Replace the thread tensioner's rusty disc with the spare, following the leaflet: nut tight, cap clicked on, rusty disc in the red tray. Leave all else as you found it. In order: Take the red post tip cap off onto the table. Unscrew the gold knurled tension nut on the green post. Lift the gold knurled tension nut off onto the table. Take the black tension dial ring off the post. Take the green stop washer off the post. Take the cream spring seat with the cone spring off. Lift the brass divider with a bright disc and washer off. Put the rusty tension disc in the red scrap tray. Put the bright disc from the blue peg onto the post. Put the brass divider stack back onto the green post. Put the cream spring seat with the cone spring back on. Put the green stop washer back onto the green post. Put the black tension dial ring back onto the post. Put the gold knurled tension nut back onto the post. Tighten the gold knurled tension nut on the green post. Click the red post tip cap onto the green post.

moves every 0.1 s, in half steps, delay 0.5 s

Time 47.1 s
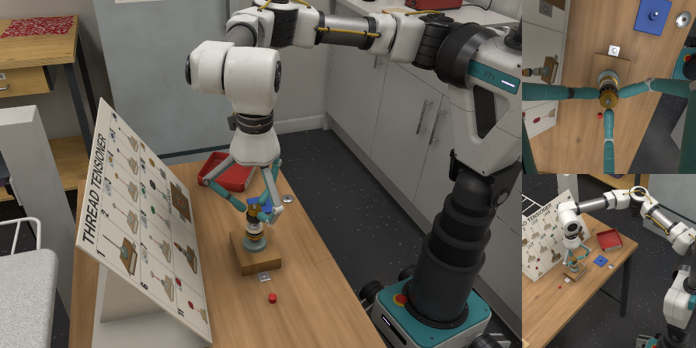C536 R497637404500600500598500478031t500478667i519511668m481511668e507570492

R503498499500578500500
R503498499500546500500
hold
hold
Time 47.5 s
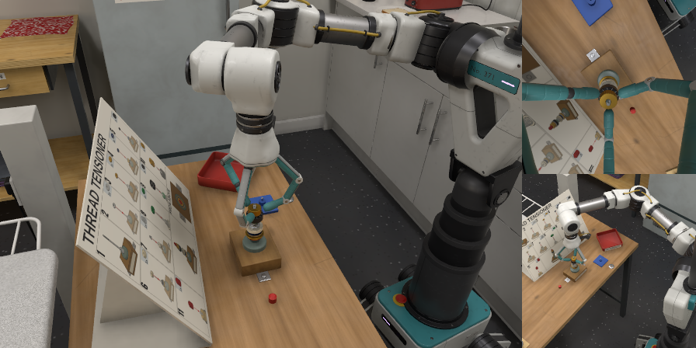C536 R497637404500600500551500414031t500478667i519511668m481511668e507569493

hold
hold
Rt500503500i497499500m503499500
Rt500505500i495498500m505498500
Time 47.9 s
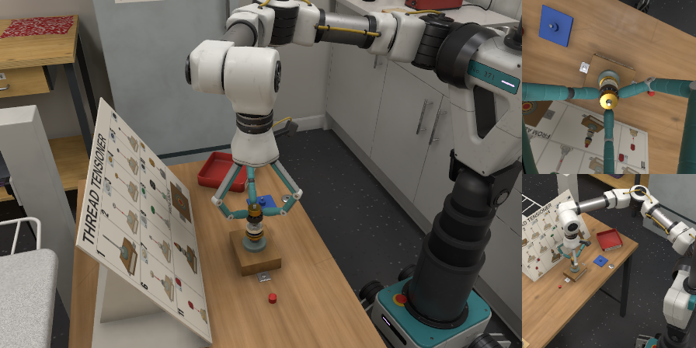C536 R497637404500600500510500400031t500478667i519511668m481511668e507568493

Rt500505500i495498500m505497500
Rt500501500i499500500m500499500
Rt500502498i497498498m503498498
Rt500505496i494496495m507496495
R504498500502496501500t500508495i491494494m509495494
